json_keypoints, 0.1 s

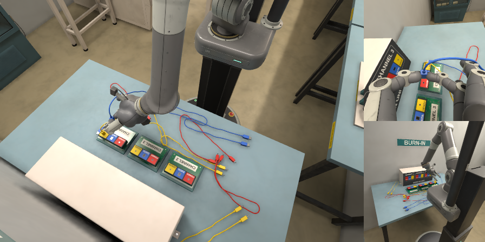R 558 -247 195, 21 -72 -66, -97 -9 -21, 9, tips 0 -19 157, 30 94 176, 0 14 160, -30 95 176. Base. Camera 778 136 839, -44 -20 -87, -43 90 1
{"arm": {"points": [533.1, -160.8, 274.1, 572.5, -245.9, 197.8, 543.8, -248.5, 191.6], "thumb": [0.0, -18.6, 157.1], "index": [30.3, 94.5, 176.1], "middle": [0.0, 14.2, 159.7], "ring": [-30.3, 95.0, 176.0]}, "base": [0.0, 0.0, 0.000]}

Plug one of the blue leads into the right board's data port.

{"arm": {"points": [559.8, -141.4, 242.1, 571.4, -237.6, 170.7, 551.4, -237.3, 169.8], "thumb": [0.0, -7.8, 151.2], "index": [30.3, 93.8, 176.7], "middle": [0.0, -4.8, 148.7], "ring": [-30.3, 94.0, 176.0]}}
